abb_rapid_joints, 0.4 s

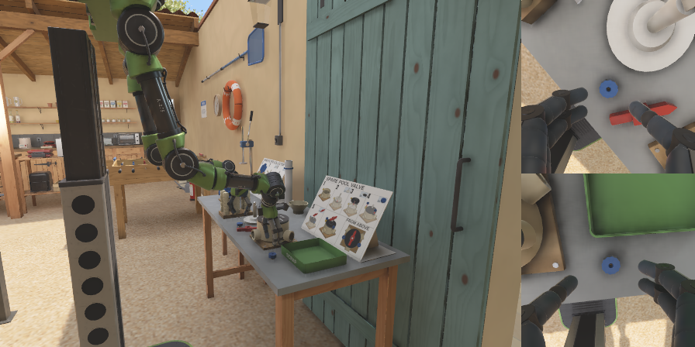R joints -1 8 71 37 -78 81, 518 -162 883, 8 -8 -99, 1 -100 8, 70, tips 0 -44 145, 12 43 147, -12 43 147. L joints 6 2 78 30 -54 121, 518 230 883, 1 7 -100, 77 -64 -4, 48, tips 0 33 145, 12 -32 147, -12 -31 147. Torso joints 836. Base. Camera 50 -1155 1329, 39 91 -17, 92 -39 -1
T_ROB_R: MoveAbsJ [-0.7,7.9,71.4,36.5,-77.7,80.6], vmax, fine, tool0;
T_ROB_R: g_MoveTo 69.9;
T_ROB_R: Set_thumb [0.0,-44.3,144.9];
T_ROB_R: Set_index [11.5,42.6,146.7];
T_ROB_R: Set_middle [-11.5,42.7,146.5];
T_ROB_L: MoveAbsJ [5.7,1.8,78.5,30.0,-53.8,120.7], vmax, fine, tool0;
T_ROB_L: g_MoveTo 47.6;
T_ROB_L: Set_thumb [0.0,33.2,145.3];
T_ROB_L: Set_index [11.5,-31.6,146.7];
T_ROB_L: Set_middle [-11.5,-31.4,146.6];
Set_torso [836.4];
Set_base [0.0,0.0,0.0];

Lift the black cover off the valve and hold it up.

T_ROB_R: MoveAbsJ [-4.4,-1.3,94.4,39.1,-76.8,79.9], vmax, fine, tool0;
T_ROB_R: g_MoveTo 71.5;
T_ROB_R: Set_thumb [0.0,-44.7,145.9];
T_ROB_R: Set_index [11.5,43.5,146.6];
T_ROB_R: Set_middle [-11.5,43.7,146.5];
T_ROB_L: MoveAbsJ [8.1,-7.4,102.0,38.1,-66.8,97.6], vmax, fine, tool0;
T_ROB_L: g_MoveTo 48.4;
T_ROB_L: Set_thumb [0.0,33.2,145.4];
T_ROB_L: Set_index [11.5,-32.2,146.6];
T_ROB_L: Set_middle [-11.5,-32.4,146.5];
